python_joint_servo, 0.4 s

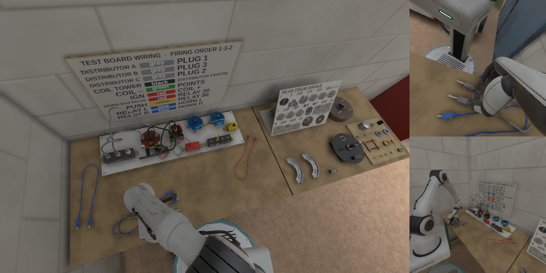R joints -48 35 107 -145 -75 62, 321 315 20, 19 -18 -97, -98 -5 -18, 7, tips 24 46 154, 25 88 157, 9 61 105, -14 57 94, -31 55 85. Torso joints 539. Base. Camera 300 244 989, 42 -14 -89, -9 -99 11
arm.servo_j([-0.845, 0.614, 1.875, -2.531, -1.307, 1.079])
arm.gripper.move(0.007)
arm.move_thumb(0.024, 0.046, 0.154)
arm.move_index(0.025, 0.088, 0.157)
arm.move_middle(0.009, 0.061, 0.105)
arm.move_ring(-0.014, 0.057, 0.094)
arm.move_little(-0.031, 0.055, 0.085)
torso.move(0.539)
base.move(0.000, 0.000, 0.000)

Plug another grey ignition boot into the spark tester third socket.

arm.servo_j([-0.833, 0.620, 1.876, -2.518, -1.328, 1.060])
arm.gripper.move(0.011)
arm.move_thumb(0.025, 0.043, 0.154)
arm.move_index(0.025, 0.090, 0.156)
arm.move_middle(0.009, 0.062, 0.105)
arm.move_little(-0.030, 0.055, 0.085)
